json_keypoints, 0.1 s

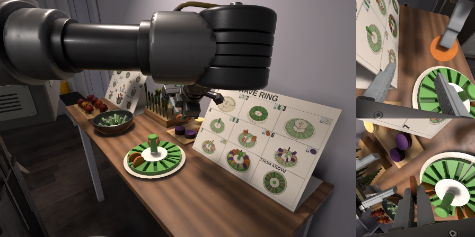R 503 -76 182, 6 59 -80, -26 -77 -59, 6. L 544 2 166, -3 -84 -54, -100 -2 8, 60. Base. Camera 206 -695 497, 37 83 -43, 91 -42 -4
{"right": {"points": [495.7, -147.7, 278.6, 506.1, -66.5, 189.9, 499.4, -86.5, 174.7]}, "left": {"points": [547.5, 102.2, 231.6, 504.6, 0.6, 169.7, 584.0, 2.4, 163.0]}, "base": [0.0, 0.0, 0.000]}

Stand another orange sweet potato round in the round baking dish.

{"right": {"points": [484.5, -141.3, 277.9, 495.2, -71.4, 180.1, 485.3, -92.0, 167.7]}, "left": {"points": [565.4, 107.0, 230.8, 527.0, 10.1, 159.2, 605.6, 19.1, 149.3]}}
